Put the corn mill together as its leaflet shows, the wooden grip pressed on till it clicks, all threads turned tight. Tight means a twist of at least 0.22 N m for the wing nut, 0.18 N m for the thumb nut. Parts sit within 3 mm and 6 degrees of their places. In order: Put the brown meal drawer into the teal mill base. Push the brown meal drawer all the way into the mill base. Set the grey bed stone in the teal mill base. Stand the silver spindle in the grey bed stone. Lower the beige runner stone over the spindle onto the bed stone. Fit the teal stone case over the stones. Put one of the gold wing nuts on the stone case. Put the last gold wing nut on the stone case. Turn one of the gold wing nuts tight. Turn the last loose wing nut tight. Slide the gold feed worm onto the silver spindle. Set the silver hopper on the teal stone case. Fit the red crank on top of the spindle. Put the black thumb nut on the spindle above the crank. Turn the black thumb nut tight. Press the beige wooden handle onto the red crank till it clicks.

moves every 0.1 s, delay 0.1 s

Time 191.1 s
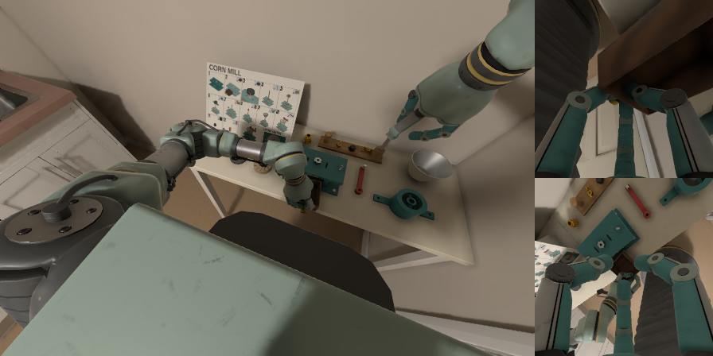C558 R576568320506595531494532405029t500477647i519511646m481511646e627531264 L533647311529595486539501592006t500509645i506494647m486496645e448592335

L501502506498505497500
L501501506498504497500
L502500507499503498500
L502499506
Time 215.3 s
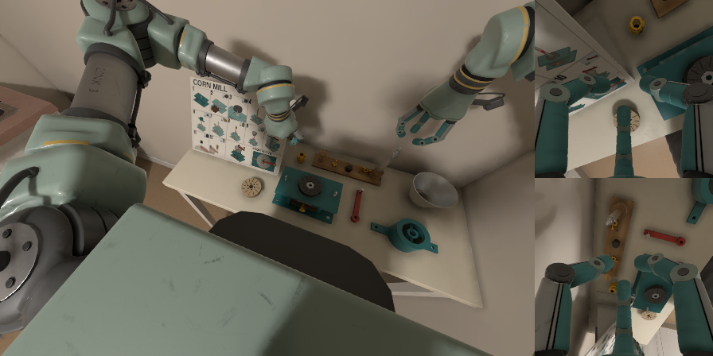C558 R604592340502600508432507427029t500477647i519511646m481511646e626545269 L513612354516595527594493467035t500528644i521488643m479488643e437533342

R518540515495515501500 L445526499497466493500m495497501
R507527506 L465519498498477496500
L482510498
hold
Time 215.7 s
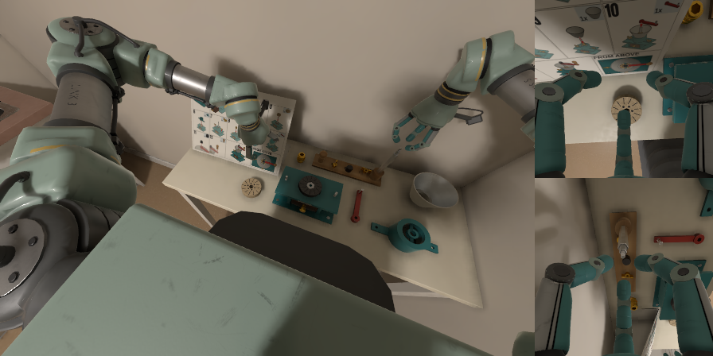C558 R612606347500600500418500443029t500477647i519511646m481511646e620552276 L494620354512595529599485507059t500537647i532481647m468482647e420541338

L499500498500499500500
hold
hold
hold
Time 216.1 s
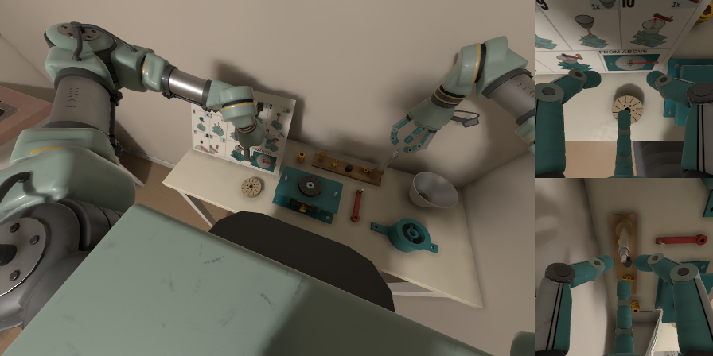C558 R612607347500600500418500443029t500477647i519511646m481511646e620553276 L492621354512595529598485511059t500538647i532481647m467481647e419542338

hold
R498498499
L501499498
R499498499
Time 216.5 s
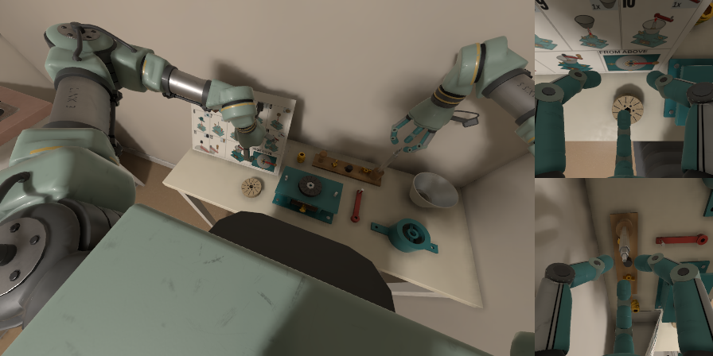C558 R612607347500600500418500443029t500477647i519511646m481511646e620553276 L492621354512595529598485511059t500538647i532481647m467481647e419542338

hold
hold
hold
R501505497500497500500
R503512496500494500500
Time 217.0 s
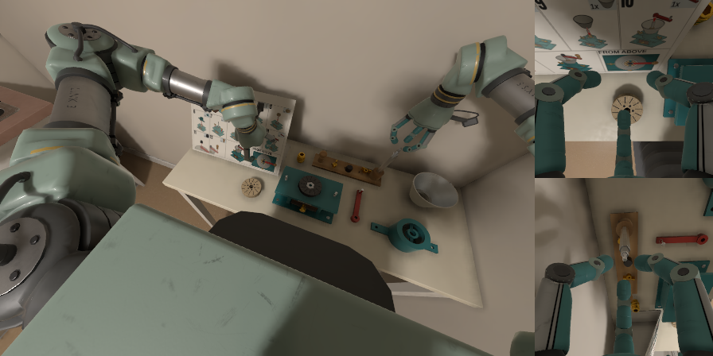C558 R612607347500600500418500443029t500477647i519511646m481511646e620553276 L493621354512595529598485511059t500538647i532481647m467481647e419542338

R504520496
R503525497
R501527497
R500528498
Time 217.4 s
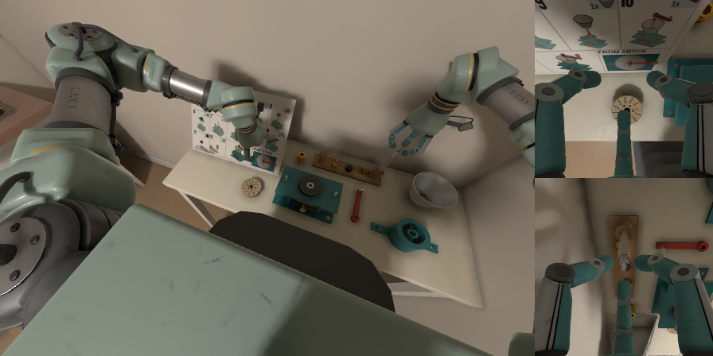C558 R613613347500600500421500439029t500477647i519511646m481511646e620556276 L493621354512595529598485511059t500538647i532481647m467481647e419542338

R499528498
R499528498
R499526498
R499522498
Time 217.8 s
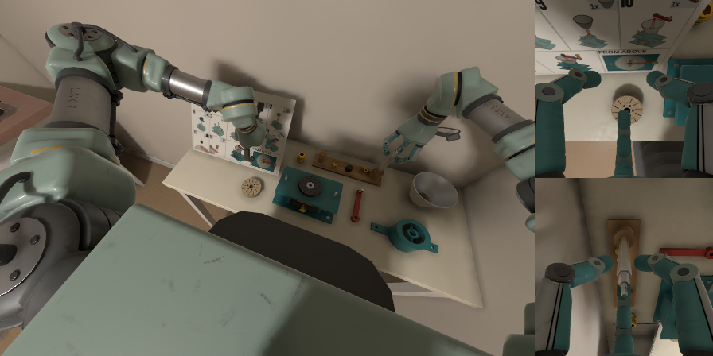C558 R613622347500600500421500439029t500477647i519511646m481511646e619561275 L493621354512595529598485511059t500538647i532481647m467481647e419542338

R500514499
hold
hold
hold
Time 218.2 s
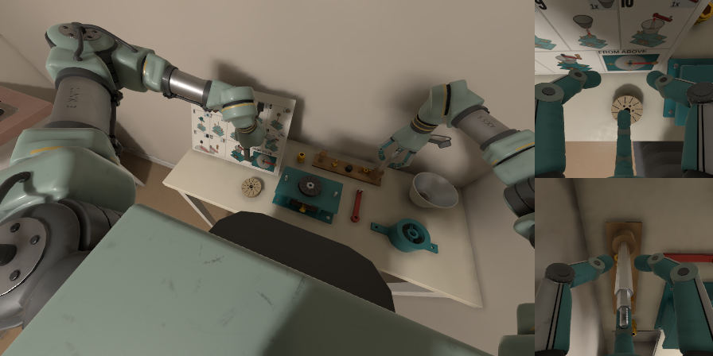C558 R613628347500600500421500439029t500477647i519511646m481511646e619565275 L493621354512595529598485511059t500538647i532481647m467481647e419542338

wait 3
R500499498
hold
hold
Rt500505500i496498500m504498500
hold
Rt500506500i496498500m504498500
Rt500506500i496497500m504497500
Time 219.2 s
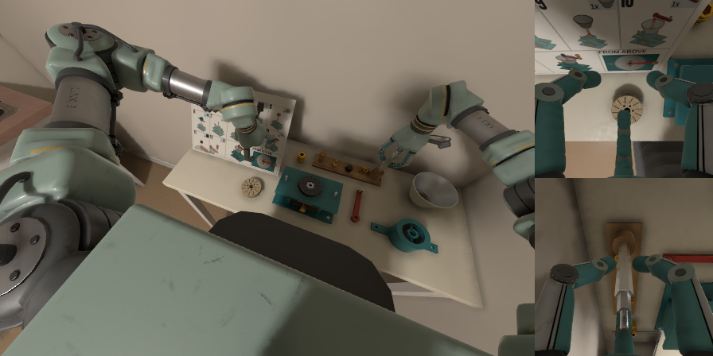C558 R613629346500600500421500439022t500481647i517510647m483510647e619565275 L493621354512595529598485511059t500538647i532481647m467481647e419542338

Rt500505500i496497500m504497500
Rt500505500i496497500m504497500
Rt500506500i495498500m505498500
Rt500502499i498499499m502499499
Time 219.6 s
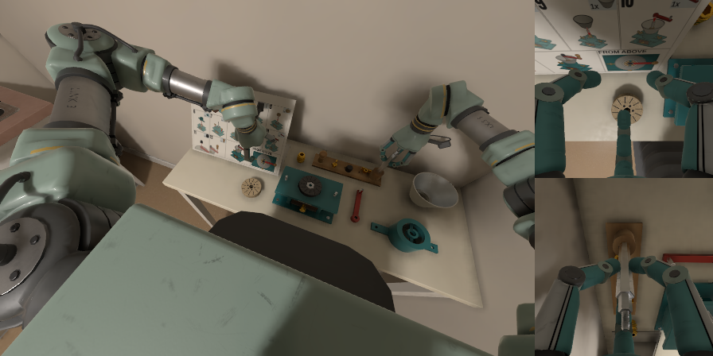C558 R613629346500600500421500439012t500487647i513507647m487507647e619565275 L493621354512595529598485511059t500538647i532481647m467481647e419542338

Rt500512493i484491490m516491490
Rt500522485i472483477m528483477
Rt500529478i465479467m535480467
Rt500528480m534480469 L500498499
